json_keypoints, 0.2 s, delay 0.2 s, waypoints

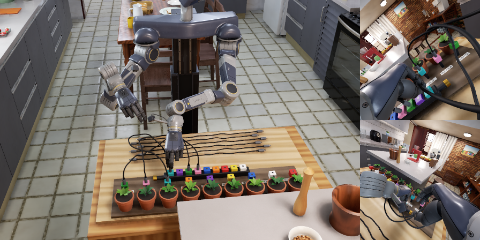R 545 -250 281, 15 39 -91, 93 25 26, 26, tips 15 27 124, 24 67 125, 6 68 125, -9 40 66, -22 39 59. L 659 -143 110, 23 -6 -97, -97 12 -23, 0, tips 17 -40 125, 23 -48 125, 6 -55 126, -10 -43 57, -22 -41 52. Base. Camera 1816 -194 1125, -82 7 -56, 9 100 -2
{"right": {"points": [527.0, -297.4, 389.3, 523.7, -255.6, 274.6, 566.5, -244.3, 286.6], "thumb": [15.1, 26.6, 124.1], "index": [23.8, 67.4, 125.3], "middle": [6.2, 67.6, 124.9], "ring": [-9.5, 40.0, 65.7], "little": [-21.5, 39.4, 59.1]}, "left": {"points": [632.1, -136.0, 227.0, 649.5, -141.8, 108.0, 668.8, -144.1, 112.6], "thumb": [16.7, -39.8, 125.5], "index": [22.9, -48.5, 125.0], "middle": [6.2, -54.7, 126.1], "ring": [-9.9, -42.5, 56.7], "little": [-21.9, -41.3, 51.5]}, "base": [0.0, 0.0, 0.000]}

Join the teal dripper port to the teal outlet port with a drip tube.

{"right": {"points": [530.0, -297.5, 388.4, 526.5, -255.8, 273.6, 569.2, -244.9, 285.4], "thumb": [14.8, 25.8, 124.6], "index": [23.3, 67.6, 125.3], "middle": [6.2, 67.6, 125.4], "ring": [-9.5, 40.1, 65.7], "little": [-21.4, 39.4, 59.1]}, "left": {"points": [635.1, -135.2, 219.1, 651.1, -139.4, 99.9, 670.5, -141.6, 104.2], "thumb": [16.1, -54.2, 120.7], "index": [22.0, -45.8, 123.8], "middle": [5.9, -48.3, 123.1], "ring": [-9.9, -42.6, 56.4], "little": [-21.6, -41.3, 51.6]}, "base": [0.2, 0.4, 0.000]}
